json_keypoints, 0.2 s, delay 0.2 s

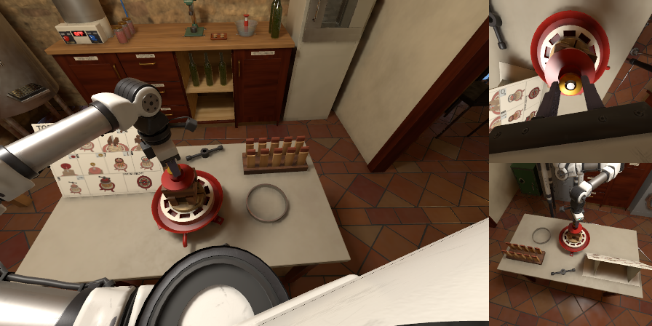R 628 61 262, -1 -1 -100, -97 -26 1, 36. Base. Camera 242 -25 694, 60 -21 -77, -33 -95 0
{"arm": {"points": [628.4, 62.4, 381.6, 654.7, 68.5, 261.4, 600.4, 54.0, 261.9]}, "base": [0.0, 0.0, 0.000]}

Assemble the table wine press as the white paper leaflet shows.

{"arm": {"points": [628.3, 62.4, 363.3, 637.2, 63.8, 243.2, 617.9, 58.6, 243.4]}}
